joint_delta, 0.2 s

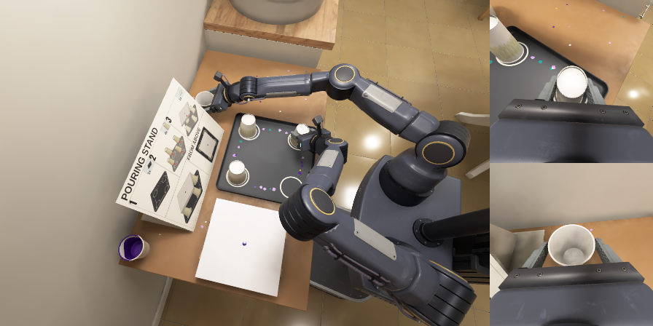R joints 22 84 56 41 85 -24 19, 847 -212 60, 81 13 -57, 16 -99 0, 92. L joints -12 76 41 104 40 -45 95, 439 -225 61, 51 -57 -64, -75 -66 -1, 53. Torso joints 514. Base. Camera 471 313 838, 14 -39 -91, -93 -37 2

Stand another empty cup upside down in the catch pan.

R493512505478510503476500 L500500500500501501500497 B500500500
